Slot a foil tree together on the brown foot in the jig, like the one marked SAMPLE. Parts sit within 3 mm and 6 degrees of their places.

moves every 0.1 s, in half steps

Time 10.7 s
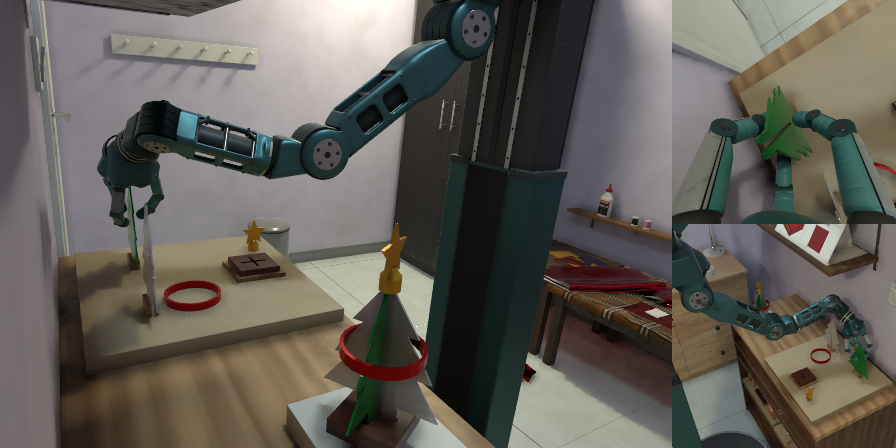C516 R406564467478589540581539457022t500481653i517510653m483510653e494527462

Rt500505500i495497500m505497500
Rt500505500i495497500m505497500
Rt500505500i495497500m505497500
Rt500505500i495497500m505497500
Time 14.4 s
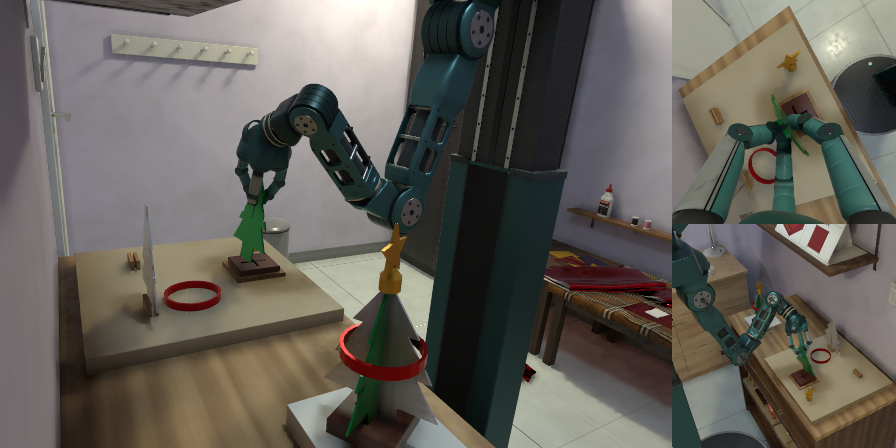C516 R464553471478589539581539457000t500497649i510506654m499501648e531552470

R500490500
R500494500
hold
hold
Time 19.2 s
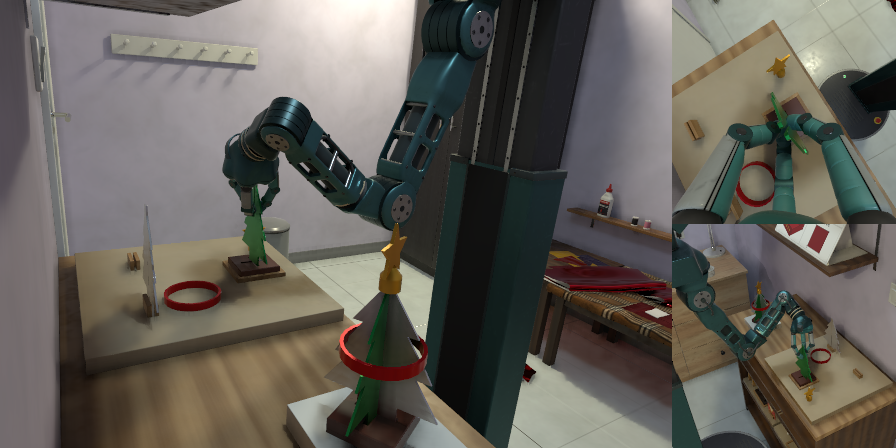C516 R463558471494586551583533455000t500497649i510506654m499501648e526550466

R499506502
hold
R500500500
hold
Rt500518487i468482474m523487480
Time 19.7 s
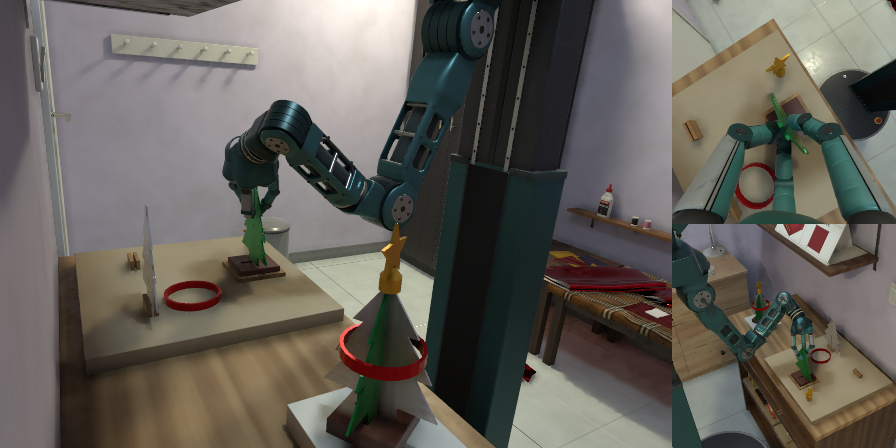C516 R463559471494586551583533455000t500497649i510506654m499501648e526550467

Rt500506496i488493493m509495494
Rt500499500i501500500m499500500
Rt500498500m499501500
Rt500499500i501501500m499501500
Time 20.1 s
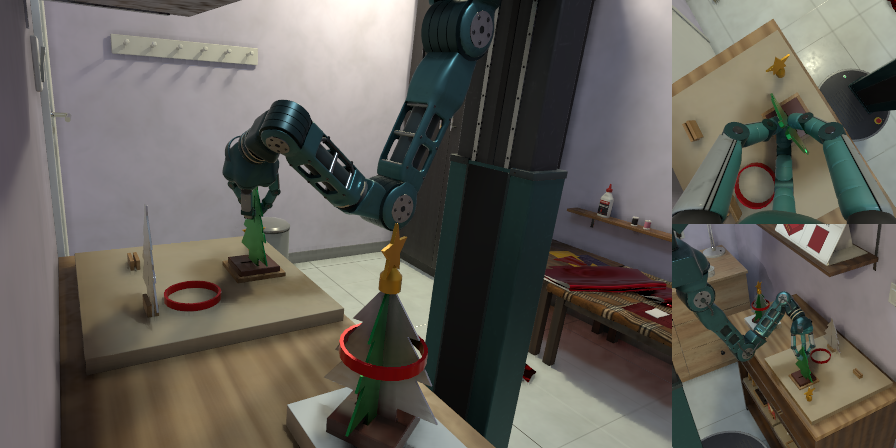C516 R463559471494586551583533455002t500491652i512507655m495503650e526550467

Rt500502498i501501499m500500499
Rt500498499i504502499m496502500
Rt500493500i506504498m491505501
Rt500492501i505503499m491505503
Rt500493501i502501499m492505502
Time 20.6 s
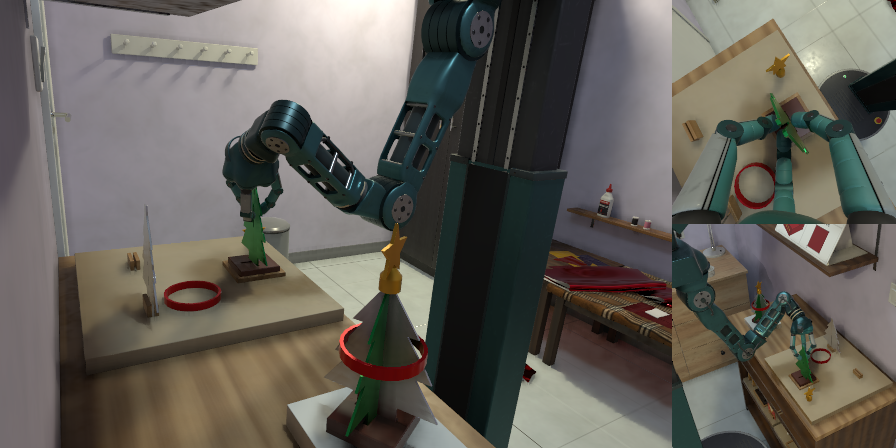C516 R463559471494586551583533455015t500485651i517510653m489507650e526550467

Rt500496501m495503502
hold
R500498500
R501488493t500499500
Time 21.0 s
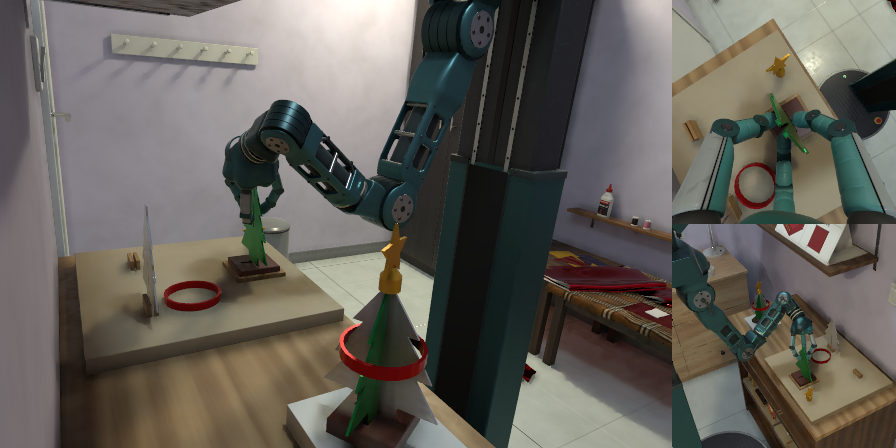C516 R463559471494586551583533455021t500482652i517510652m484509652e526550467

R502474484
R503460474
R504452470
R502452471
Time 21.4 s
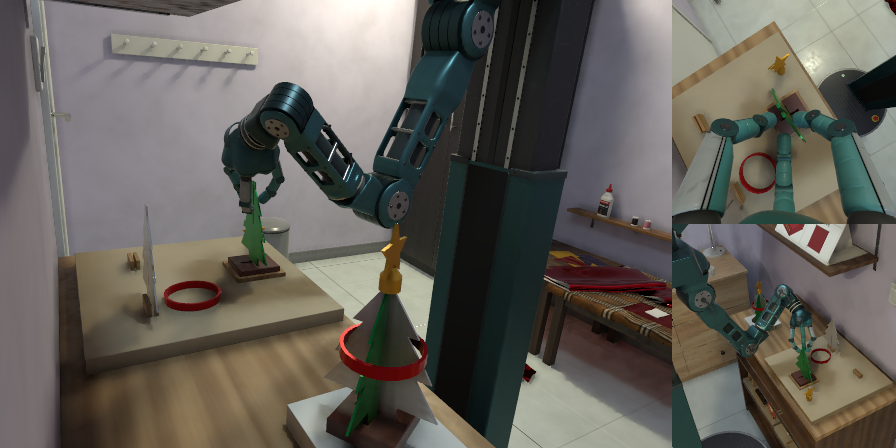C516 R464551466494586551583533455022t500481652i517510652m484509652e523547462

R503458477
R501476486
hold
R500500500
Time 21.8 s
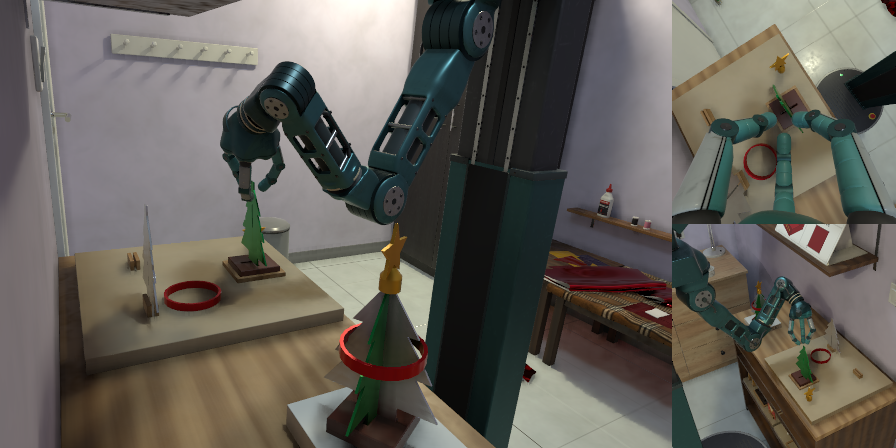C516 R464546463494586551583533455022t500481652i517510652m484509652e520545458

hold
R498500496t500498500i501501500m498501500
R490504477496500502500
R479508453492498504500m498501500
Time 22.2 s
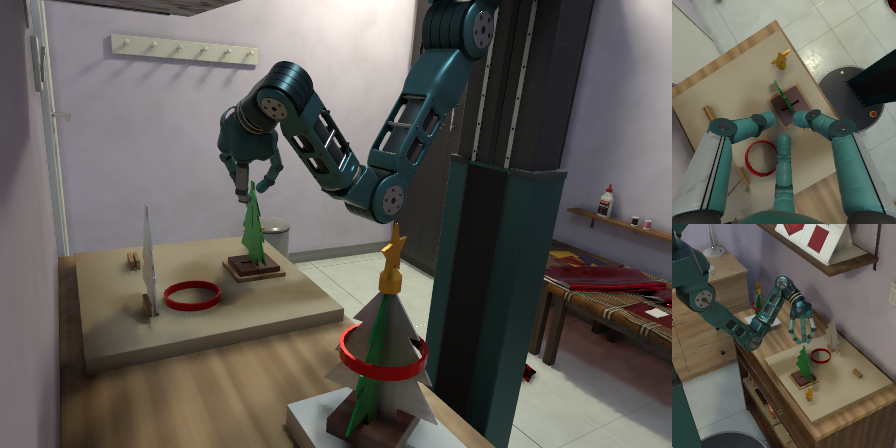C516 R463546460493586550583533455025t500479652i518510652m483510652e520544457

R472510426491498505500
R468508411489498507500
R474506400488500506500
R481504395488502503500
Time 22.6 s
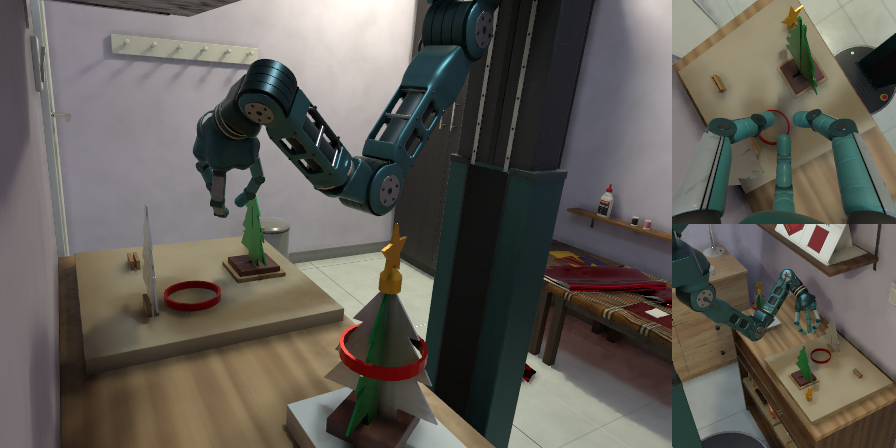C516 R457548440490590543582532452026t500479652i518511652m482510652e516539449

R482504397489504501500
R478504399492504501500
R469508401493500502500
R458516408496496505500
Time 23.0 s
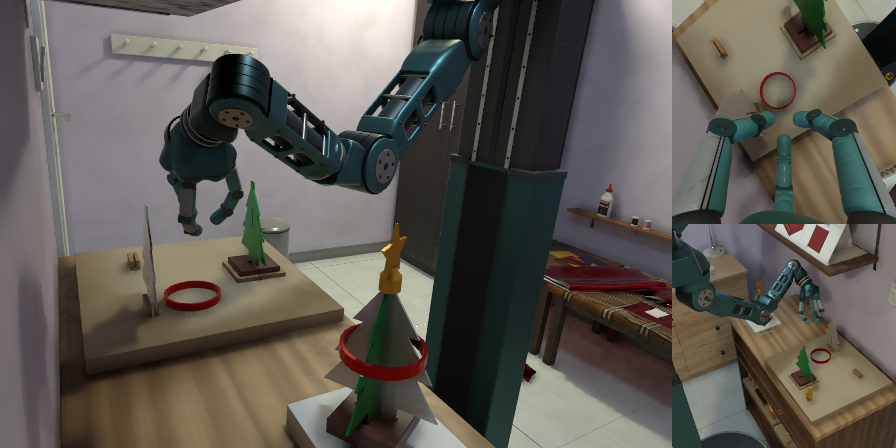C516 R451550419490591539581531450026t500479652i518511652m482511652e512527437

R447534422497490508500
R442552441497486510500
R447572476497488510500
R457584506498492509500
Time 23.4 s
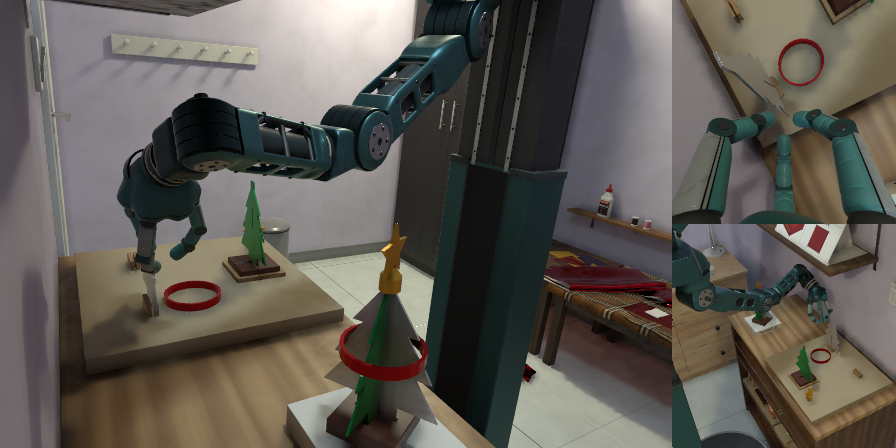C516 R440562409482591538582535456026t500479652i518511652m482511652e508517430

R467586525
R478576528
R487558523
R491540518
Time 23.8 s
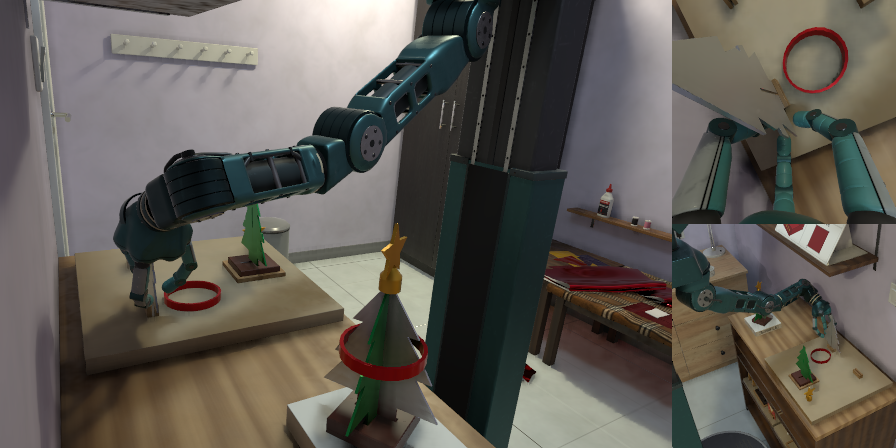C516 R436576414480590538582536456026t500479652i518511652m482511652e506518433

R495520509
hold
R500500500
hold
Rt500502500i498499500m502499500
Rt500505500i496498500m504498500
hold
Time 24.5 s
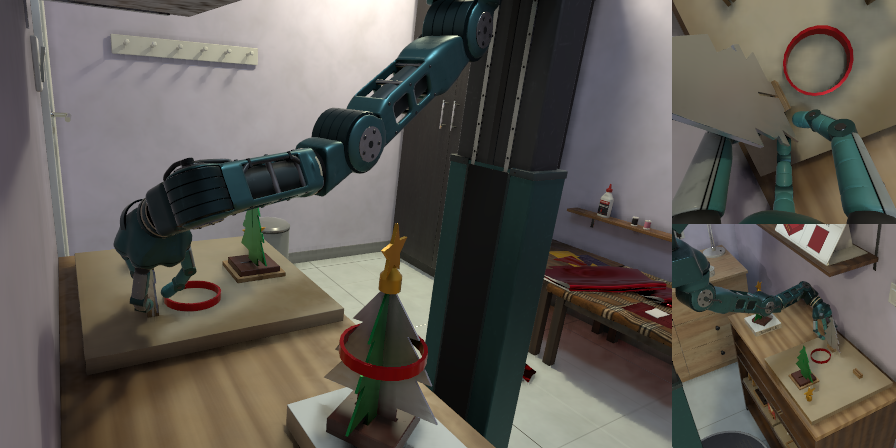C516 R436578415480591537582536456022t500481652i517510653m483510652e505518434

Rt500505500i496497500m504498500
Rt500505500i496497500m504498500
Ri496497500m504498500
Rt500505500i495497500m504498500
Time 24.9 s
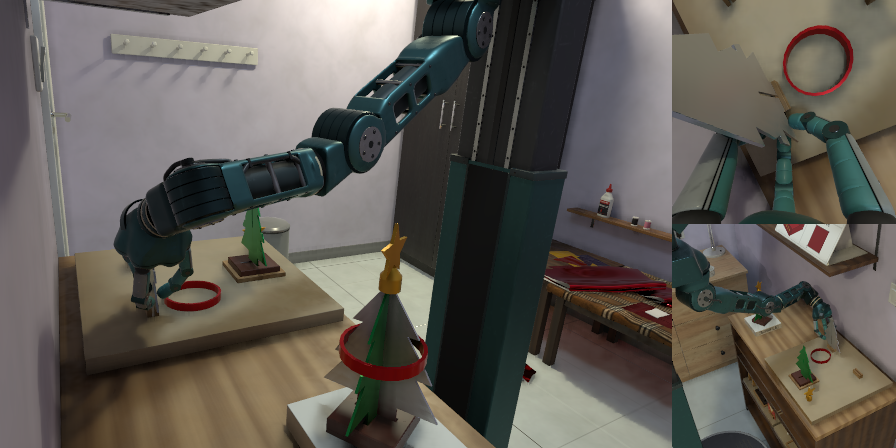C516 R436578415480591537582536456011t500487652i512507653m487507652e505518434

Rt500505500i495497500m504497500
Rt500505500i495497500m504497500
Rt500499500i500500499m505497500
Ri500500499m505497500
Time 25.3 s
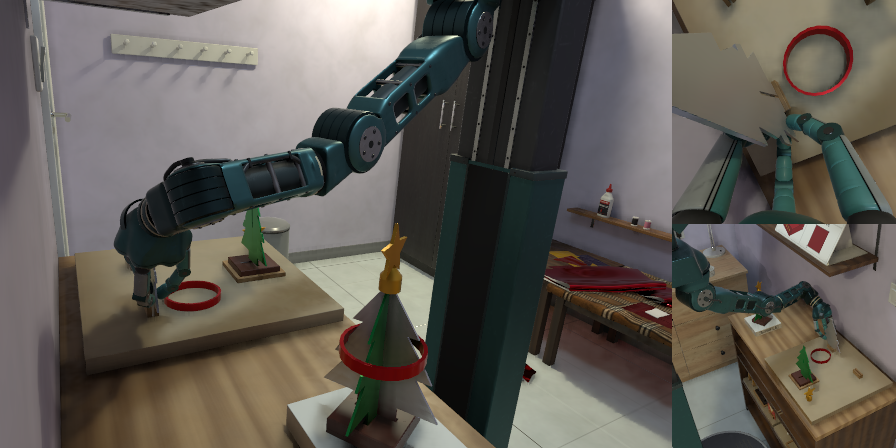C516 R436578415480591537582536456005t500490653i510506654m491505653e505518434

Rt500503499i496498498m502499499
Rt500515493i481489489m516491489
Rt500524486i470483478m526485477
Rt500522486i469482476m528484477
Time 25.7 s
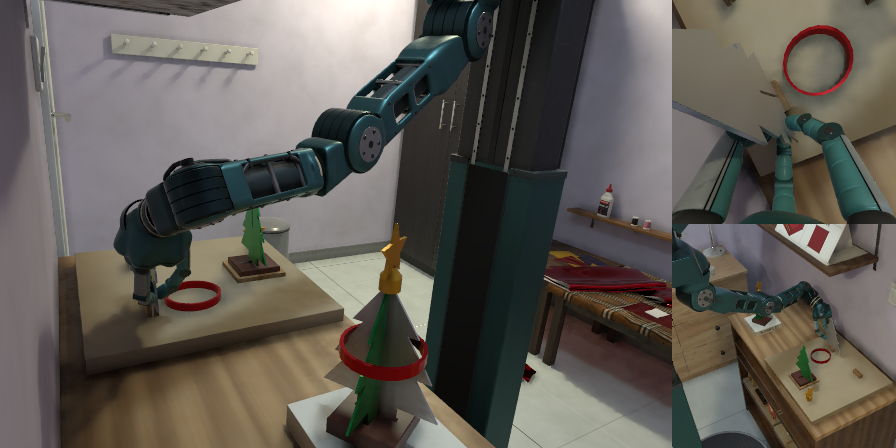C516 R436578415480591537582536456000t500493652i509505653m494504652e505518434

Rm526485478
hold
hold
R500496500i470483476
R500486500e502490501
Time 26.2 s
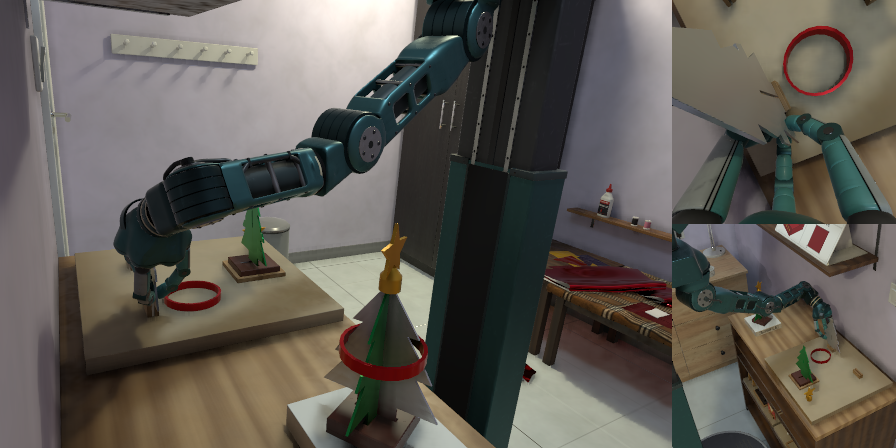C516 R435577415480591537582536456000t500494651i509505653m494503652e505519434

R500472500e500472500
R500456500e502462501
R500446500e503462502
R500448500e503462502
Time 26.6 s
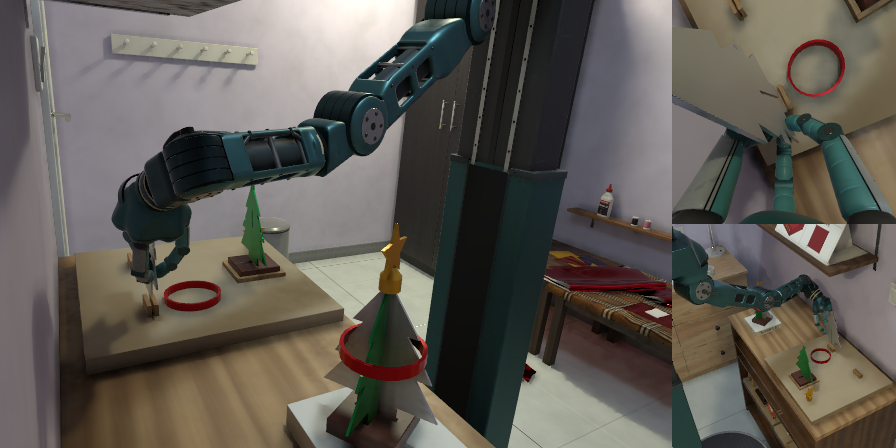C516 R435568415480591537582536456000t500494651i509505653m494503652e506512434

R500456500i469483475m526486479e502460501
R500464500e500460500
R500464500e500462500
R500460500i469483475m526486479e502462501
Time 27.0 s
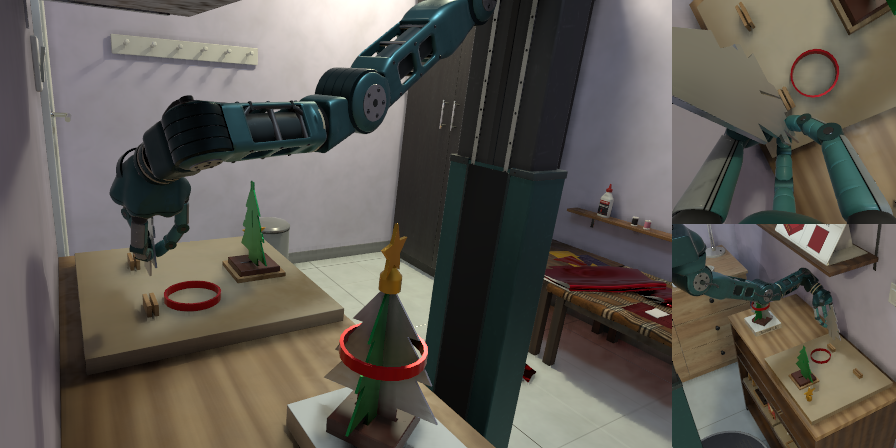C516 R435559415480591537582536456000t500494651i509505653m494503652e506504434

R502460501i469483475m526487480e502460501
R502460501e500456500
R500458500i469483475m525487480e500456500
R498460499i469484475m525487480e500458500
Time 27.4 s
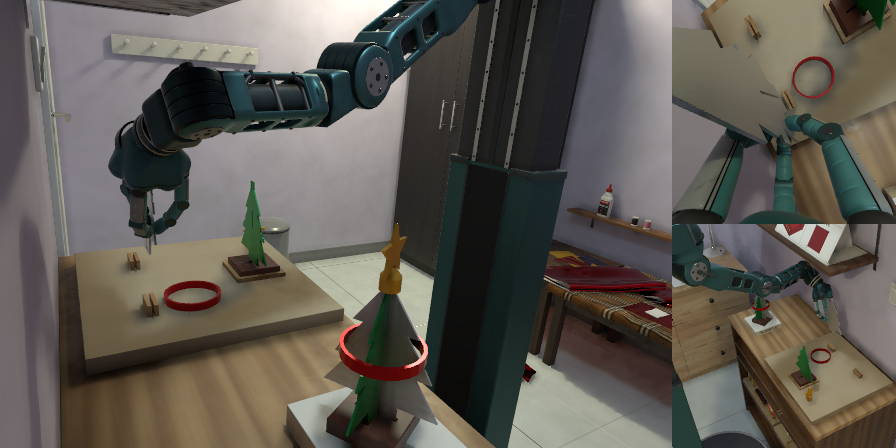C516 R436551415480591537582536456000t500494651i509505653m494503652e506495434

R500470500i469484475m525487480e498458499
R500486500i469484475m525487480e498470499
Ri468484475m525487480e498486499
Ri468484475m525487480
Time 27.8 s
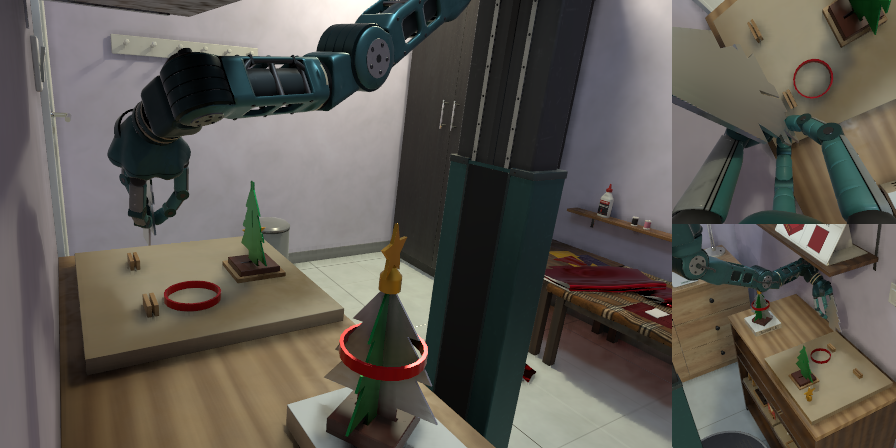C516 R436548415480591537582536456000t500494651i509505653m494503652e505489434

Ri468484475m525487480
Ri468484474m525487480
R500500503i468484474m525488480
R491504518495502506500i468484475m525488481
R477510538490506515500i468484475m525488481
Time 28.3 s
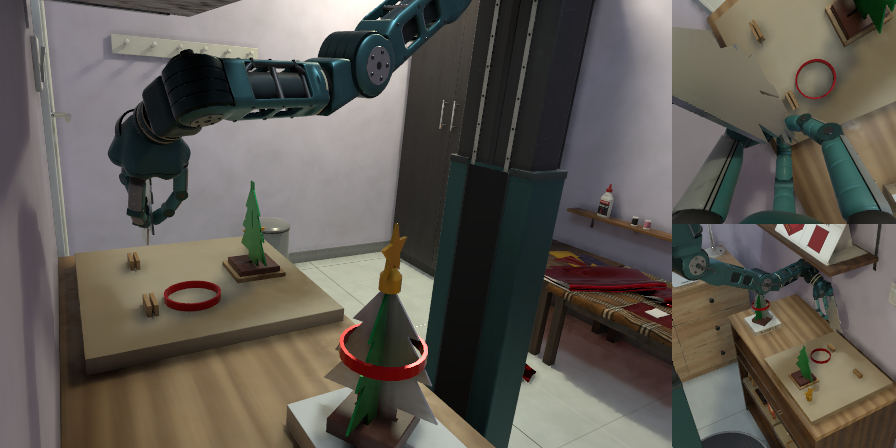C516 R434549417477591535581538455000t500494651i509505653m494503652e506491435

R467514564484508523500i468484474m525488481
R462516577478508528500i468484474m525488481
R463516585476508530500t500522486i466483472m527487479
R464514587476508530500t500524483i464481468m530485475
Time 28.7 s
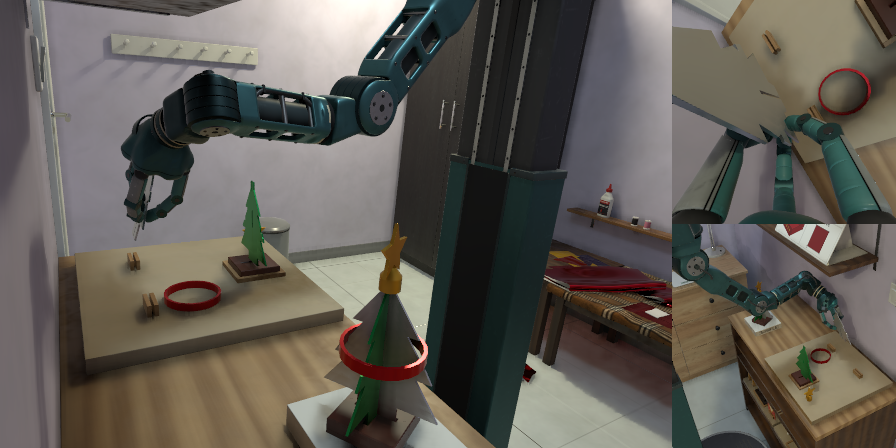C516 R426552433461589523569545443000t500494651i509505653m494503652e511506450

R466514588478508531500t500525482i462481465m532484473
R469512588477508533500t500527481i461480463m533484471
R472510587475508531500t500528480i460479461m534480466
R474510584475510529500i460479461
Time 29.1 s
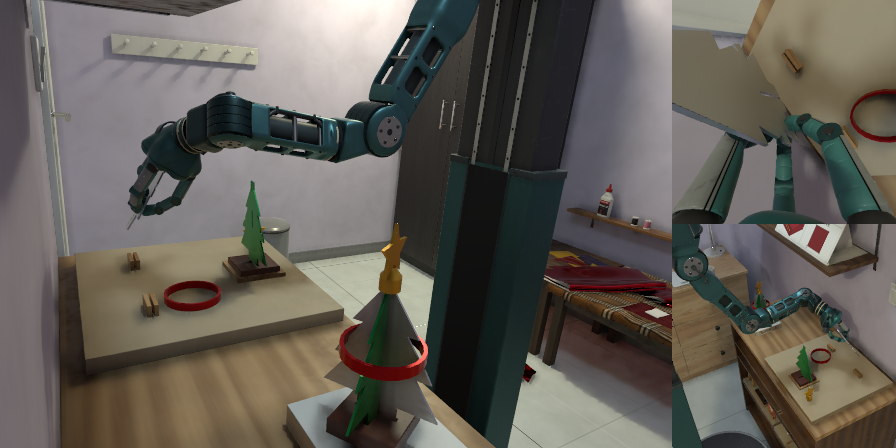C516 R419554451443582510555547431000t500494651i509505652m494503651e518516465

R484506556471526520500i460479461
R494502521463546511500i460480461
R497500500453564508500t500527480i460480461
R498502496444574506500i460480461
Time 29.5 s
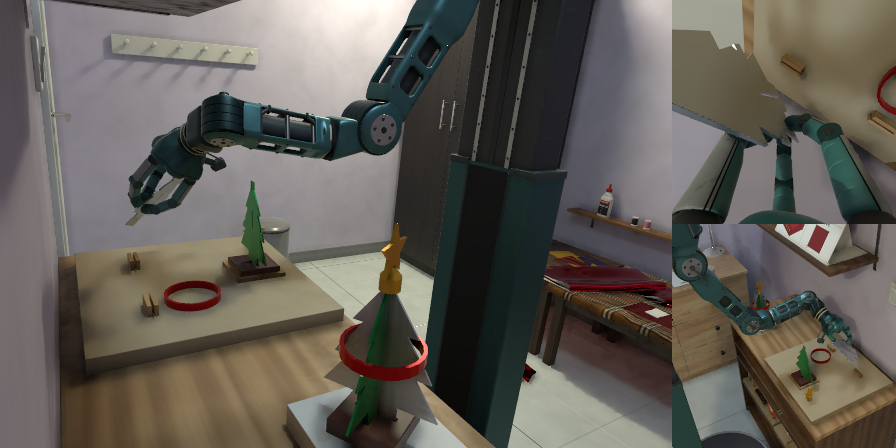C516 R417555456438578508521526406000t500494651i509505652m494503651e516516467

R500498497441578507500i460480461
R500498500438580507500i460480461
R500498503438580507500i460480461
R500498503438580507500i460480461
